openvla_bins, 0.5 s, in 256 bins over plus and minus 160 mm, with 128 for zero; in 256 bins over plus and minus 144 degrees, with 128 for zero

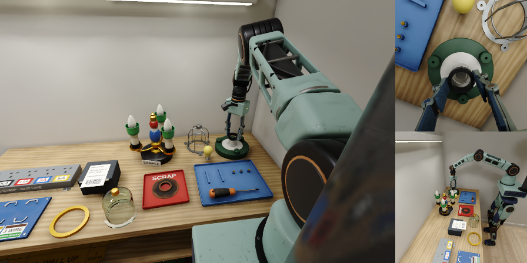R 181 12 934, -2 86 52, -76 -35 54, 53. Base. Camera 580, 2 -86 -51

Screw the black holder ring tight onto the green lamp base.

128 134 132 128 128 128 88 128 128 128
